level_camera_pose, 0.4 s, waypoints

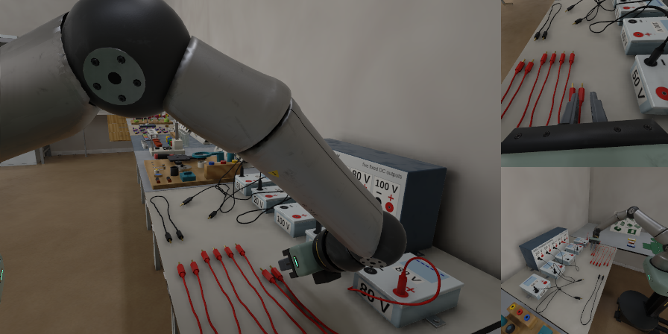R 87 328 524, -39 62 69, 87 -1 50, 19. Base. Camera 375, 1 25 97, 100 -3 0
R522582381461562569587499550019 B500500500

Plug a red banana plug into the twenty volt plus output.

R521582382462561569588500548014
